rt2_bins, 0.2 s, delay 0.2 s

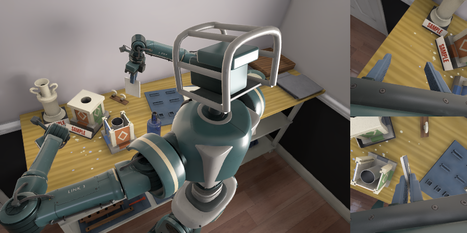R 560 -93 275, 16 7 -99, 41 -91 0, 7. L 534 354 181, 64 5 -76, 8 -100 0, 70. Base. Camera -214 457 968, 47 -54 -70, -70 -71 9

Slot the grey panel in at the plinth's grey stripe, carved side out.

0 125 144 131 128 128 158 244 128 128 128 128 128 128 93 128 128 128
